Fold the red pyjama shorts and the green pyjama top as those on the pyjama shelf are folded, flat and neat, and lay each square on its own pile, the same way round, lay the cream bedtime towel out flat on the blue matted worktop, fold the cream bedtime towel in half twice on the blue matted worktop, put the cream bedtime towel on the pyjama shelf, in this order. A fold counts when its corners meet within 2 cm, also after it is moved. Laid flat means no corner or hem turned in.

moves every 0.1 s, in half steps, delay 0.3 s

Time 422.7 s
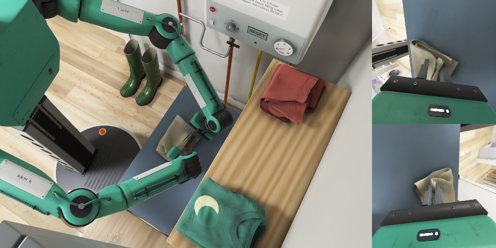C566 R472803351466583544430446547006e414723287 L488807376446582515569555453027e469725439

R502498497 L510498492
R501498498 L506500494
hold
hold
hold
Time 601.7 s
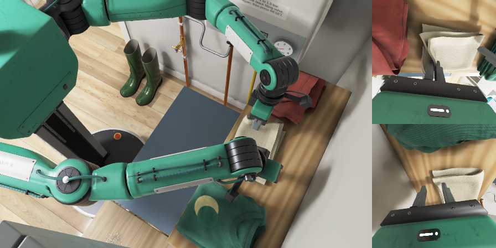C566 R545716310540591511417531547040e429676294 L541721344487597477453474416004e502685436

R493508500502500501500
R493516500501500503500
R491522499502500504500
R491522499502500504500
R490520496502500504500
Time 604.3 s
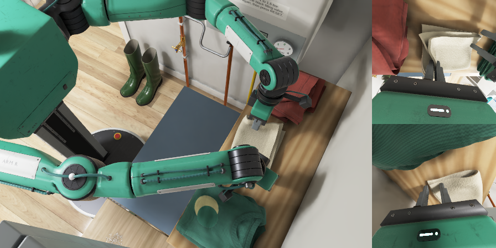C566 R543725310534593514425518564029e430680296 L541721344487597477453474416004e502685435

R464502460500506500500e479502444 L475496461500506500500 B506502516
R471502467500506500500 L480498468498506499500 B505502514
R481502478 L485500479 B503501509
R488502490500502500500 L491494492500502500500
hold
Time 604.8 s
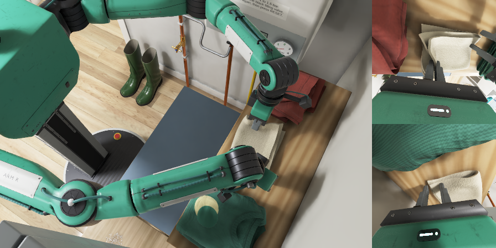C566 R542725309534593514425518563029e433681280 L541721343487597478453474416004e503686436

hold
L497498498
hold
hold
hold
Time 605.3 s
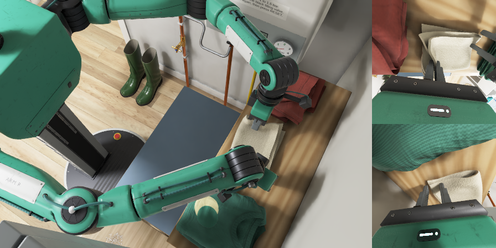C566 R542725309534593514425517564029e433681279 L541721344487597478453474416004e503685436

R496500500503500507500
R496500500507500512500
R496502500506500513500
R494502498506500513500
R494502498508500514500
R493502500508500514495
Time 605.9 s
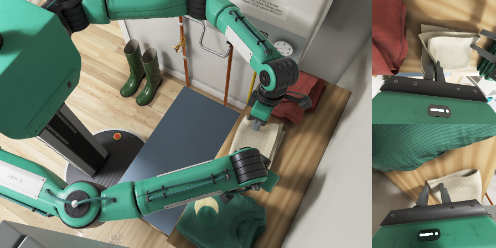C566 R543725309529594517424511564029e434681282 L541721343487597478453474416004e503685436

R490500501
R488500504502500501489
R486500500498500499500
R486498500498500496500
R489498502
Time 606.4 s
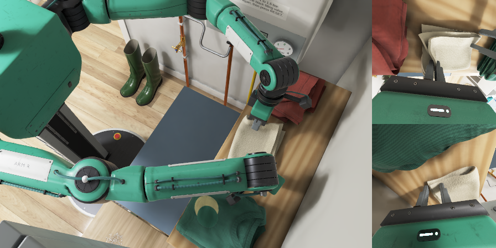C566 R543725310519596523423500564029e438679294 L541721344487597478453474416004e503685436

hold
hold
hold
hold
hold
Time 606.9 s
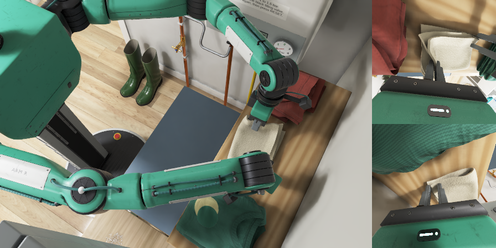C566 R542725310520596522423502564018e437680290 L541721343487597478453474416004e503685436

R490500501500500500494
R489500502500500500491
R489500502
R492498502500500500497
R492498502
R492498502
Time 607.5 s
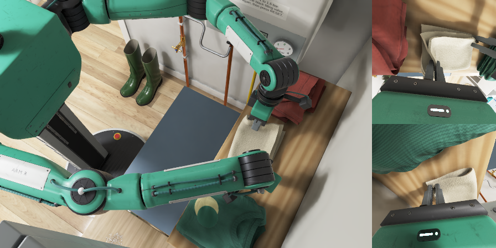C566 R541725311520596522423502564008e437680289 L541721343487597478453474416004e503685436

hold
R493498500
R493498500500500500490
hold
hold
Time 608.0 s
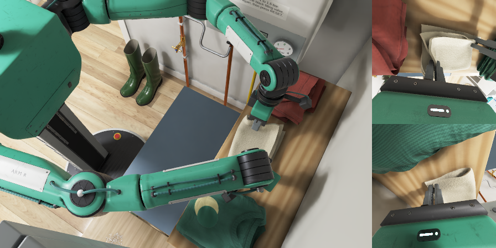C566 R541725311520596521423502564005e436680288 L541721343487597478453474416004e503685436

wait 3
R494496498
R492492497
R491488499
R492486497
R494488498
hold
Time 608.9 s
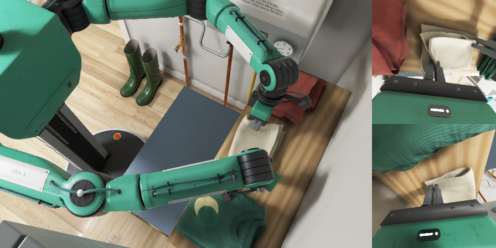C566 R541724311520596521423502564004e436680288 L541721343487597478453474416004e503685436

hold
R493498500
hold
R490494496
R489490495 L497498498
R489490495 L498498496
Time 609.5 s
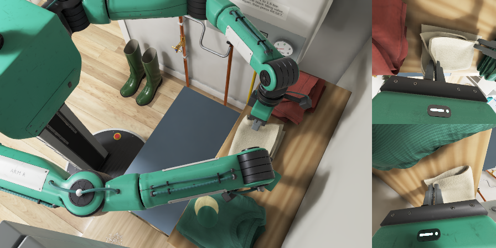C566 R541722311520596521423502564004e436679288 L541721343487597478453474416004e503685436

R489492495
L497498498
R490496496 L497498498
R489498495 L498498496
R490498494
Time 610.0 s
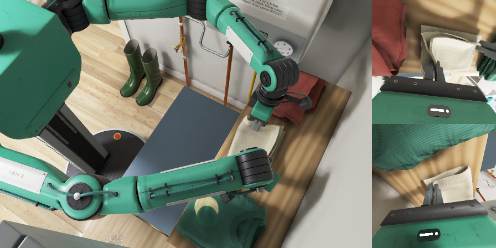C566 R540721310520596521423502564004e436679286 L541721343487597478453474416004e503685435

R490500494 L495498497
R489500495 L495500497
hold
hold
hold
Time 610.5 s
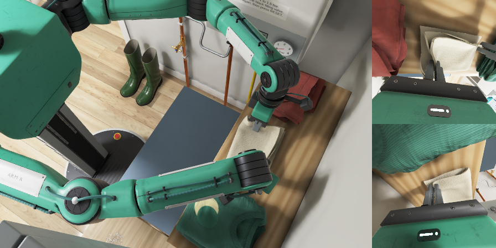C566 R539721309520596521423502564004e435679284 L541721342487597478453474416004e503685435

hold
R494504498 L497504501501500498500
R494510498 L497510498504500498500
R494510498 L497512498504500498500
R494508498 L496510500504500498500
R494506498 L497508501504500498500
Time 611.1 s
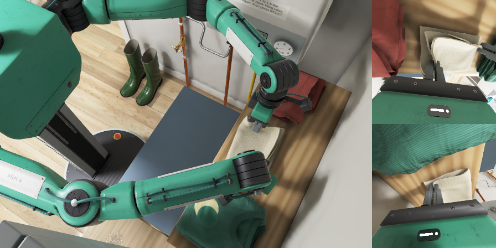C566 R538722309520596521423502564004e434680283 L541722342488597478453475416004e503686434

R494502501500500500510 L497504501505500496510
R496498500498500499505 L497500501506500494504
R497498498498500496500 L496498502508500495500
R498496496498500496500 L496496502508500495505
R496496495498500496513 L498496503509500494514
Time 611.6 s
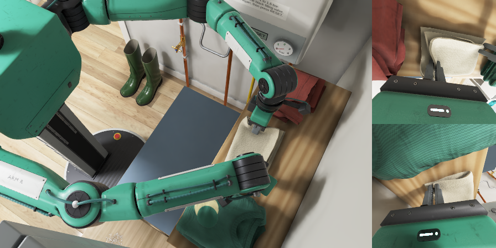C566 R538724309520596521423502564014e434681283 L542724342490598482452479415014e503686433

R499494494494500494500 L500496504512500493500
R499494494494500491517 L498496506514500492508
R500494496492500490500 L500494507517500492500
R502492494494500491505e498492499 L502492508517500492506e500492478
R502490494495500492500 L502490508513500491500e500488481
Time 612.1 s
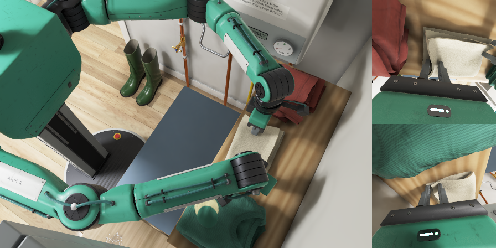C566 R539724308523595518423507564021e434681281 L542724343494599490451488413022e503684431

R502490494496500495504 L501490510509500494506e501488487
R499488497496500495500 L500488507507500497500e500486486
R499486497 L500488507506500499500
R498480496498500496500 L500482504501500498500
R497476498498500496500 L499478502497500501500
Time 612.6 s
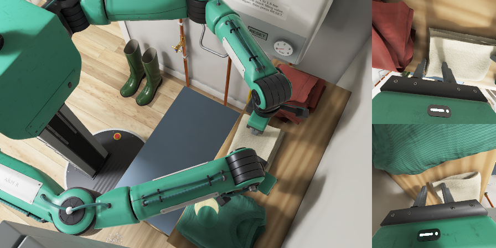C566 R540722306530595513424515563037e432679278 L543723345501600502451502413042e503681429

R497468498496500495500 L497472501493500503500
R496466500 L497468501493500503500
R494476501 L496478500
hold
hold
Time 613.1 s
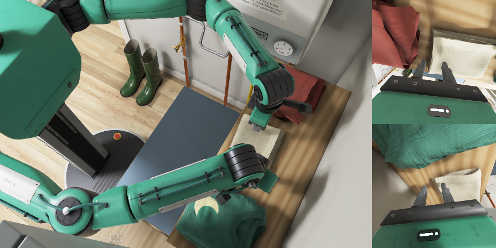C566 R541717306533594510425520563037e432676277 L544718347501600502451502413042e503678429

R497500498
hold
L498498499499500502483
L516498494496498502500
L532500487493496503477
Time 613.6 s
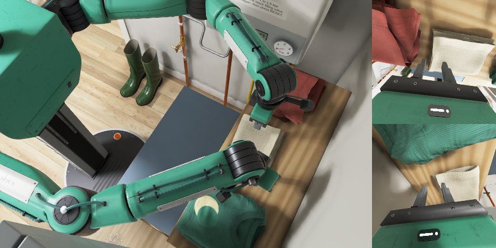C566 R541715306534594510425520563037e432675278 L544716347500600500451500413042e503678429

L537502483491494504500
L531506484493494503500
L524508489496498502500
L518510490498500499492
L513512491
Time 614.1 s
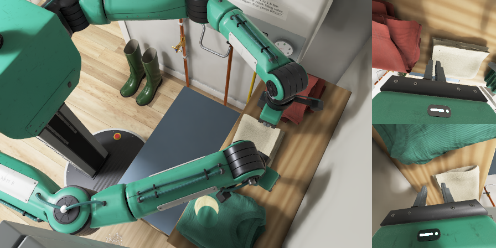C566 R541715306534594510425520563037e432675278 L550716344498600496454495412007e503678425

L509516494
L505518496
L502518497
L501516498
L498514499
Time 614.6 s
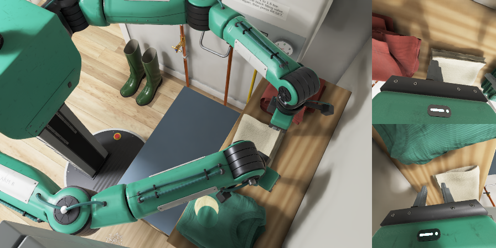C566 R541715306534594510425520563037e432675278 L556720342497600494454493411000e503680420

L497512498
L497508498
L498504499
hold
L496500500
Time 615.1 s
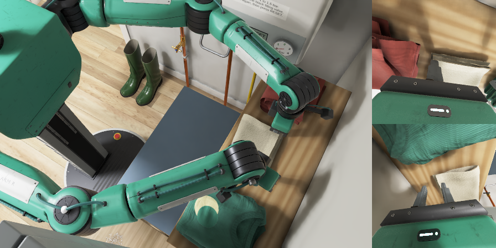C566 R541715306534594510425520563037e432675278 L557725342497600494454493411000e503682419

L496496500
L496486500
L496474500499500502510
L487466501492502505500e501486503
L477464507487504506519
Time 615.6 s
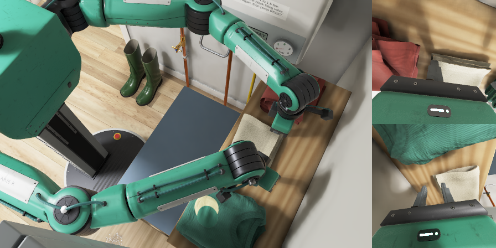C566 R541715306534594510425520563037e432675278 L558725341497600494454493411000e503682419

L464462515483504508500
L458464518485504509500
L471476512490502505500
hold
L493498496
